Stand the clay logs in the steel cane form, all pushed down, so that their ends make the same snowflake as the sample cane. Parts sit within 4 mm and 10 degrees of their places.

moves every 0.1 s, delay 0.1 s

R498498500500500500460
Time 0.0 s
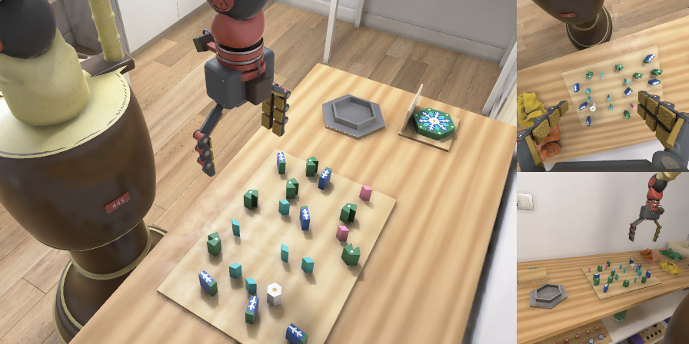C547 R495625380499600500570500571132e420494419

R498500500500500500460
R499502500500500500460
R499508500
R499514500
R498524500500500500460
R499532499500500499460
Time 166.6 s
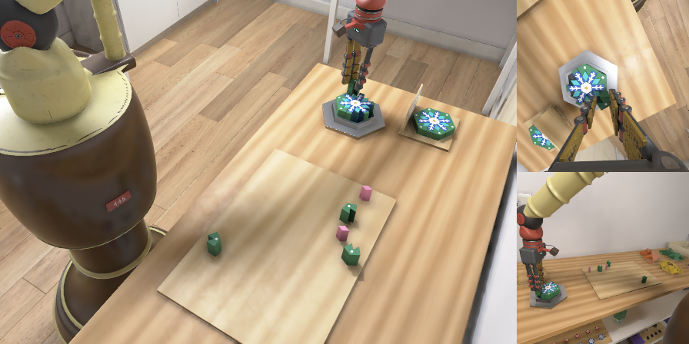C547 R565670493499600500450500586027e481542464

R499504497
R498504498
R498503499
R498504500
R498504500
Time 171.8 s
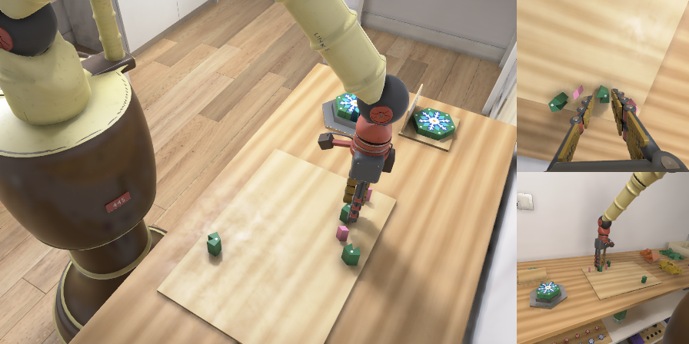C547 R552678394499600500522500597037e477536412

R498498500
hold
hold
R499498500500500500463
hold
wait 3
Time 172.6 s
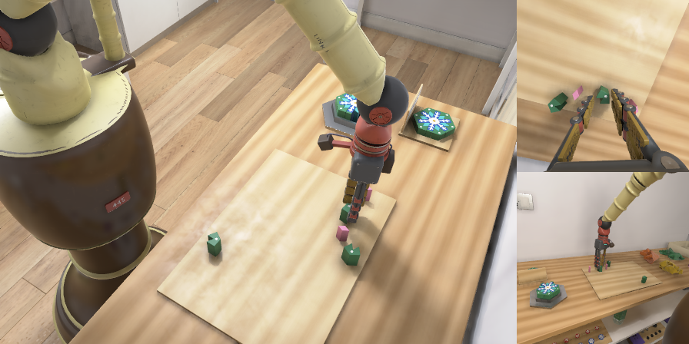C547 R552679394499600500522500597035e477537412

hold
hold
hold
hold
hold
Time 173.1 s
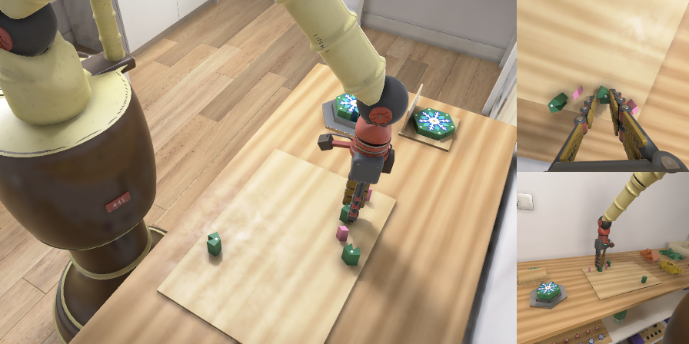C547 R552679394499600500522500597027e477537412

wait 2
R498492501
R499484503500502499500
R502473511500505499500
R504466523500509500500
R509466539500515501500
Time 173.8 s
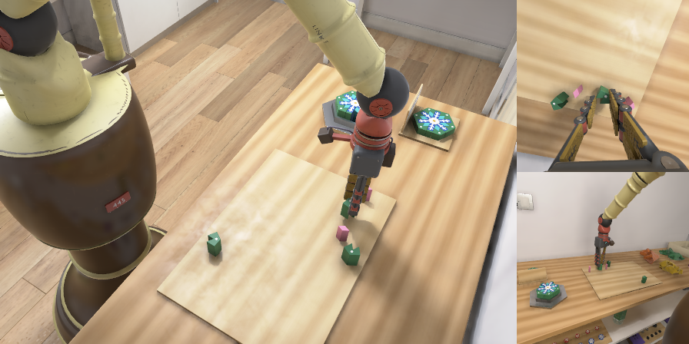C547 R552674395500600500525499597027e475533413

R512472552500521501500
R515483562500525500500
R517490567501527499500
R516496568501528500500
R516497568501528500500
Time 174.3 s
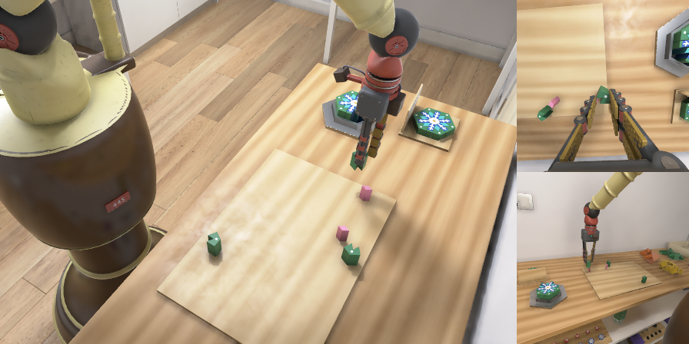C547 R559663421500600499558501581027e475529428

R516498568501528499500
R516497568501528499500
R516498568501528499500
R516498568501528499500
R516500567502527499500
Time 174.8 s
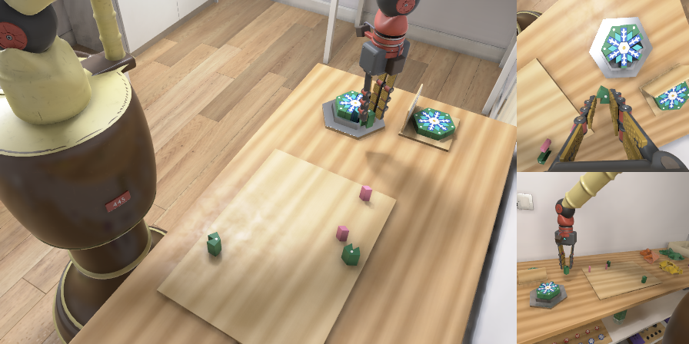C547 R568662455499600499590501544027e480535445

R515501563502526499500
R512503552501522499500
R509505539501517499500
R504506523501510500500
R502504511501505500500
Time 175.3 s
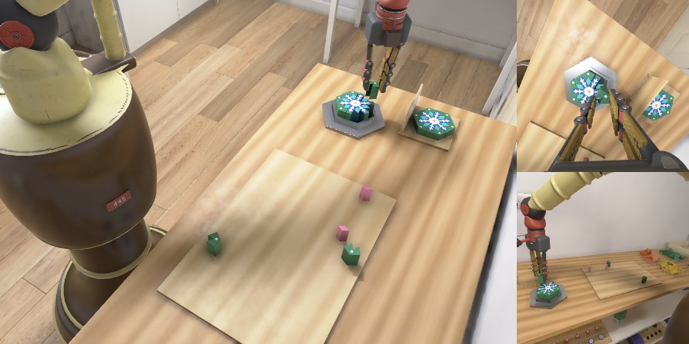C547 R575664483499600499600501507027e485545459

hold
R499499500
hold
hold
hold
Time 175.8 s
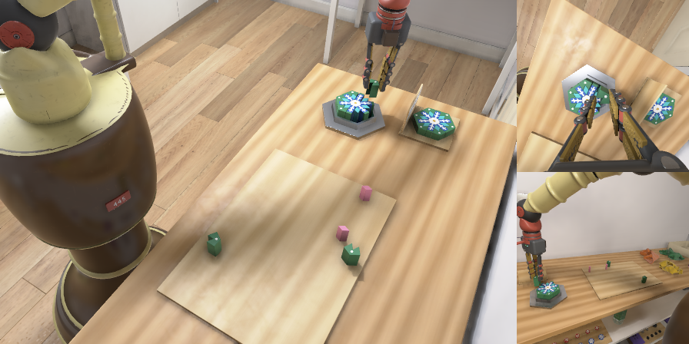C547 R576666487499600500600501501027e486548461

R499500500
R499502499
R498504499
R498504499
R497505499
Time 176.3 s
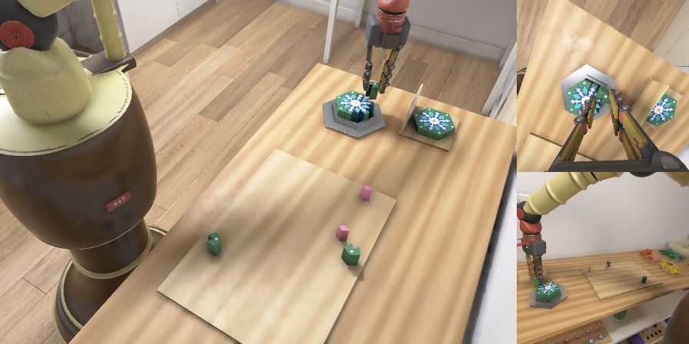C547 R577668487499600500600501501027e486549461

R495506499
R494506498
R493505498
R494504498
R496504499
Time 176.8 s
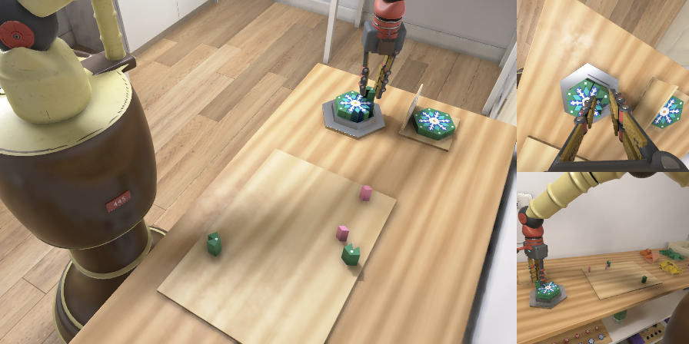C547 R575672486499600500600501501027e486549461

R498504500
R498505500
R498505500
R499504500
hold
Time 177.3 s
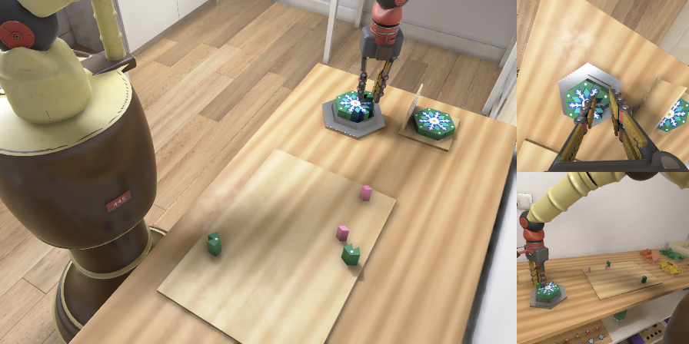C547 R574675486499600500600501501027e487551461

hold
hold
R498498500
hold
R498498500500500500510
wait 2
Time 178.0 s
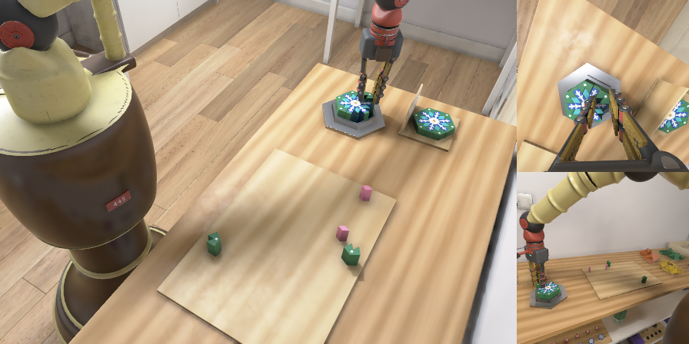C547 R575676486499600500600501501027e487551461

hold
hold
hold
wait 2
R497493498
R495487496
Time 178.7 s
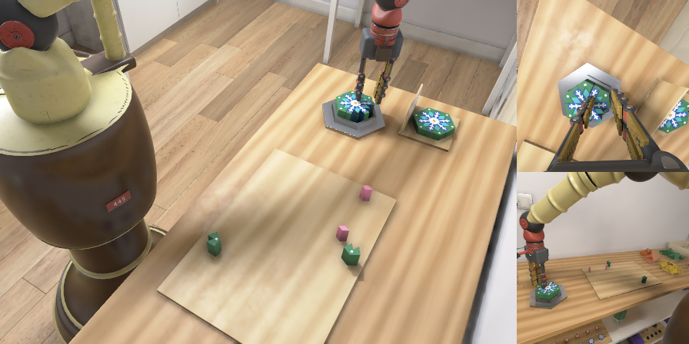C547 R574676486499600500600501501037e487551461

R489480488500501499500
R481478479500503499500
R470482466500505500500
R463489458500507501500
R458496451499508501500
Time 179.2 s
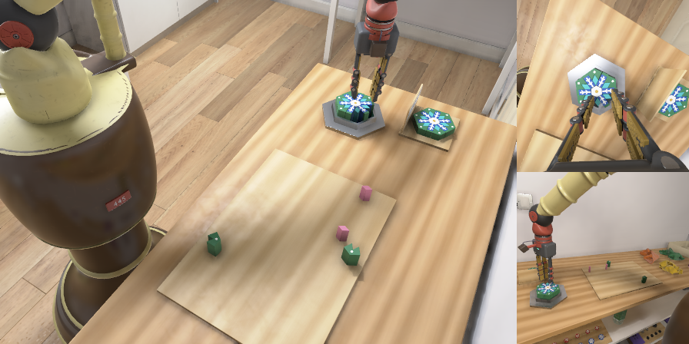C547 R568668478500600500600500497037e481540456

R457498450499508500500
R455499449500508501500
R455498449500508501500
R455498448499508501500
R455499448499508501500
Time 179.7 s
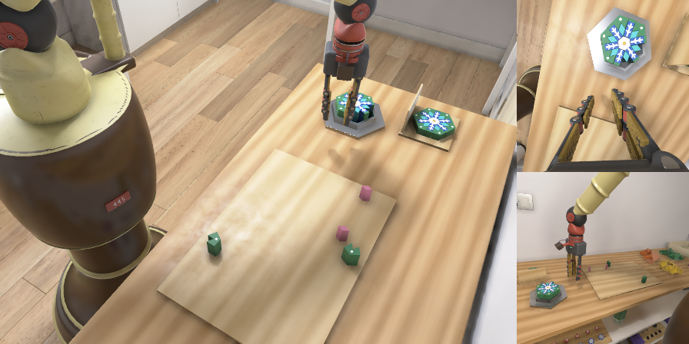C547 R546667453500600501599500483037e469525443

R455499448499508501500
R456499448500508500500
R456498448499507500500
R455498448499507501500
R455498448499508501500
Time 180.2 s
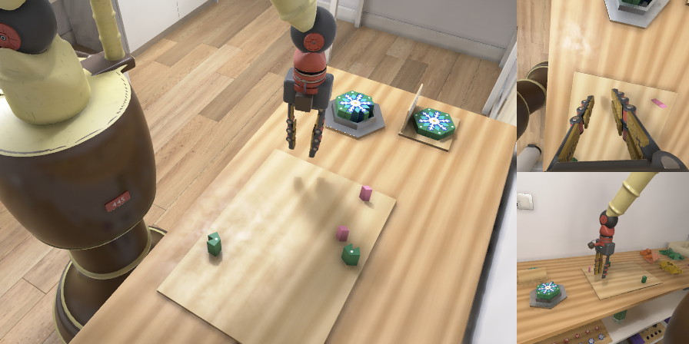C547 R524668427501600501595500470037e457516430

R456499448499508501500
R456499448499508501500
R456499448499508501500
R455499447499508501500
R456499447499507501500
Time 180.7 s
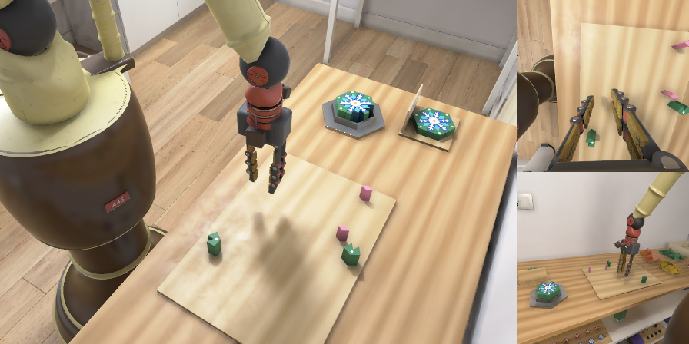C547 R502668402500600501590500457037e446511418

R457502449499507501500
R459506453499507501500
R466510461499506501500
R475511471499505501500
R486510483
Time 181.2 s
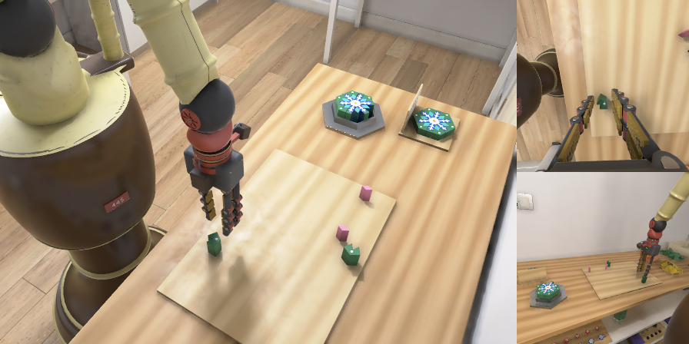C547 R482670378500600502584501446037e437510405

R493508492
R497504497
R498500499499500500500
hold
hold
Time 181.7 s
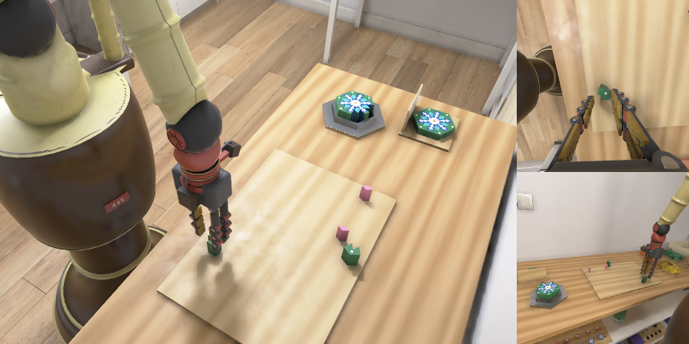C547 R478674373499600501583501444037e437512401

hold
R500501500
R500503501500500501500
R500506501
R499508500
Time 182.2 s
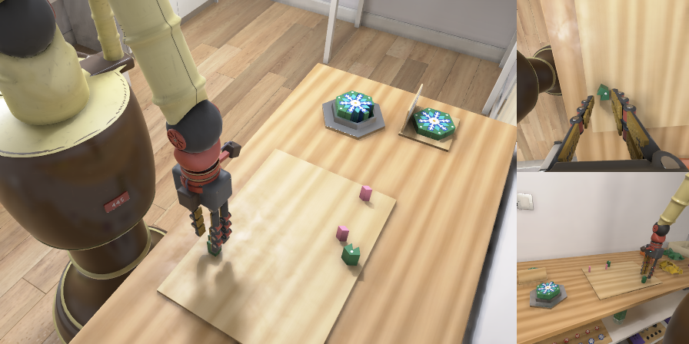C547 R478675373499600500583501444037e438513401

R499508500
R499506500
R499502500
hold
hold
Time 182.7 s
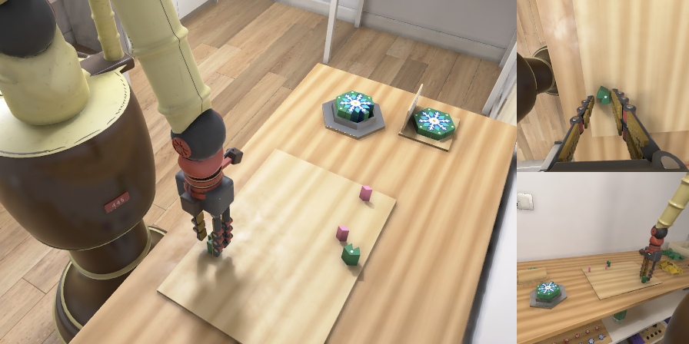C547 R478679373498600501583502444037e440515400

R499498500500500500463
hold
hold
hold
hold
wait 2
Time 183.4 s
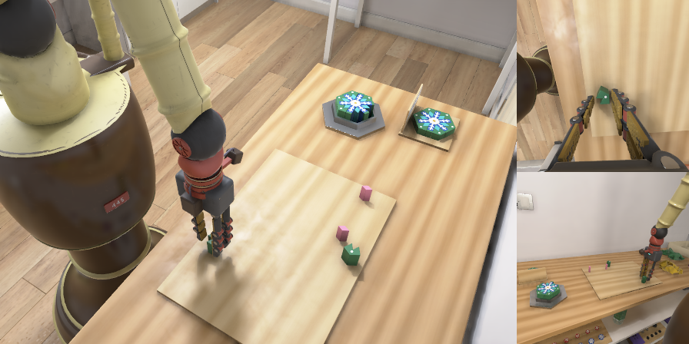C547 R478678373498600501583502444037e440515400

hold
hold
hold
hold
hold
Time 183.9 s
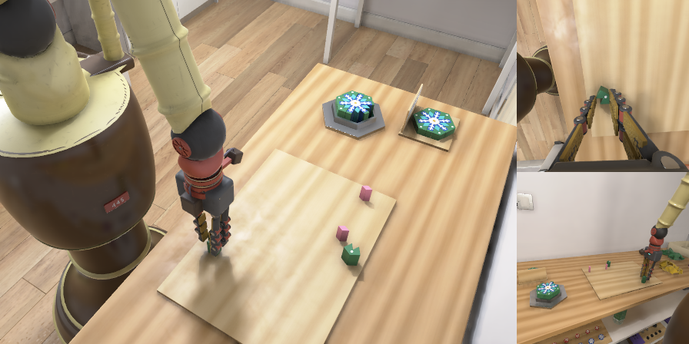C547 R478678373498600501583502444027e440515400

hold
hold
R499492501
R500485502
R507474509500501499500
R515467517500502499500
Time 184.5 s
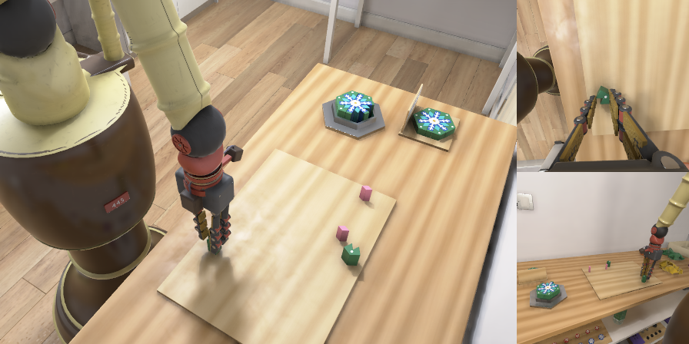C547 R478676374498600500583501444027e439513401

R527467530500504500500
R536472541501505500500
R543483548501506500500
R547491551501506500500
R547497552501506500500
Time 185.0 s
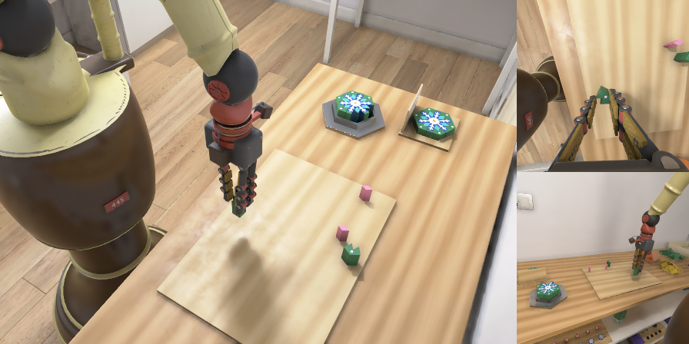C547 R493663389499600499579500438027e438507414

R548498553502507499500
R548499553502507498500
R547499553501507499500
R547499553501506499500
R548498553501506499500
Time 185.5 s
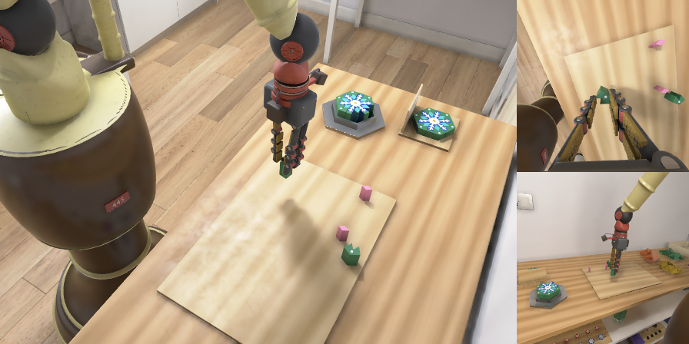C547 R518662415498600499571501430027e452512425

R547499553501507499500
R548499553501507499500
R547499553501507499500
R548498553501506499500
R547498552501506499500
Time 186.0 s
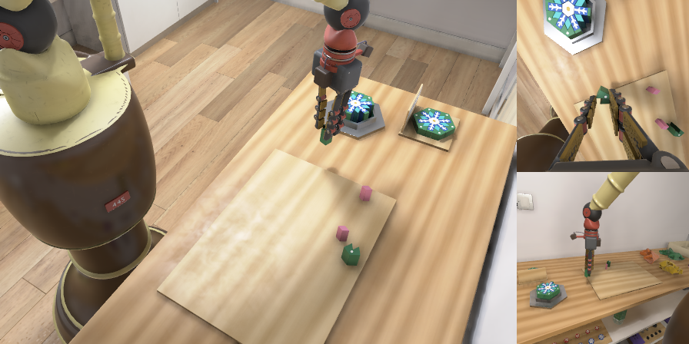C547 R542662441498600499563501422027e466521438

R548499552501506498500
R546500551501507498500
R544501549501506499500
R536503541501505499500
R527506530501504499500
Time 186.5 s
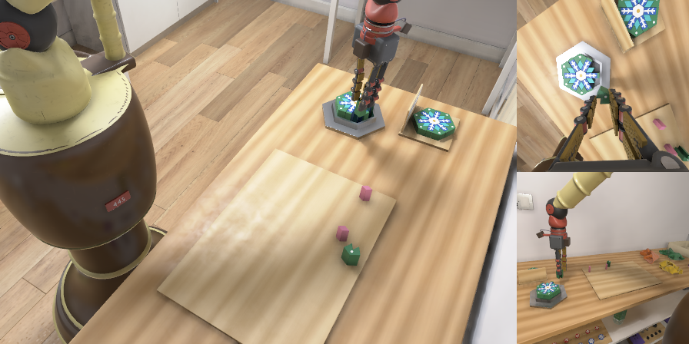C547 R566663467498600499554500416027e480536451

R515507518
R507504508
R501502502
R499500500500501499500
hold
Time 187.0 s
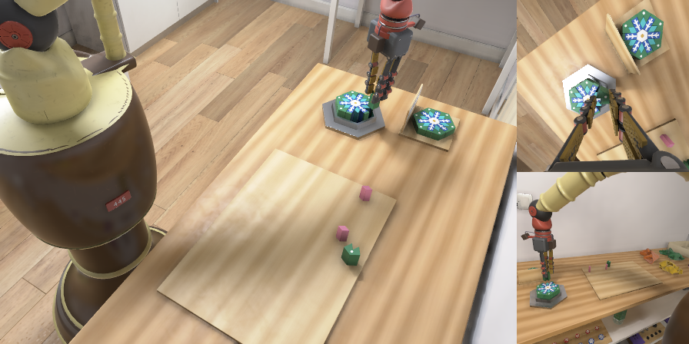C547 R575666476499600500551501414027e485544455

hold
hold
R498500500
R498503500501500501500
R498505500
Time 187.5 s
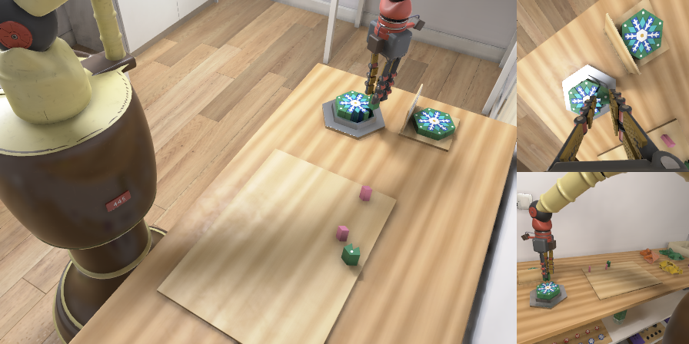C547 R575666476499600500550500413027e485545455

R498505500
R498504501
R496505501
R495506501
R495507501
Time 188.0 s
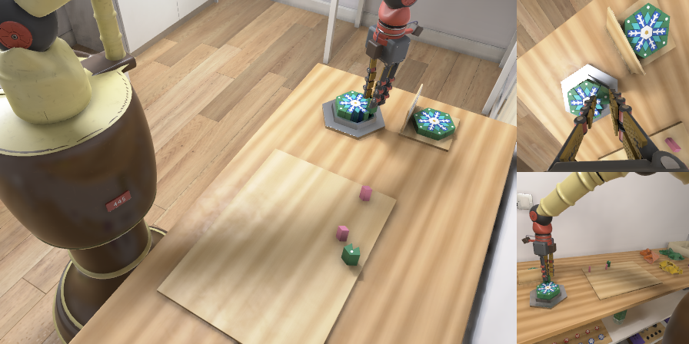C547 R574670476498600501550501413027e486547455

R496505502
R497504501
R498503500
R498504500
R499504500
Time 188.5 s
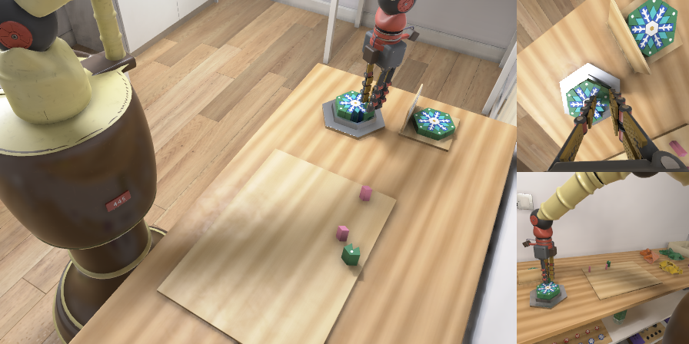C547 R573674477498600501550501413027e486548456

R499504500
hold
hold
hold
hold
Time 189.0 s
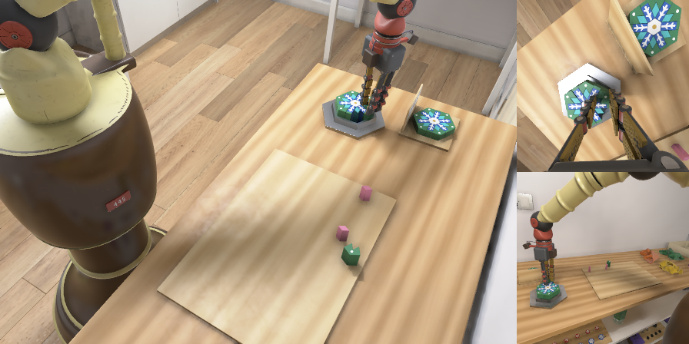C547 R574676477498600501550501413027e487550456

hold
R499498500500500500510
hold
hold
hold
hold
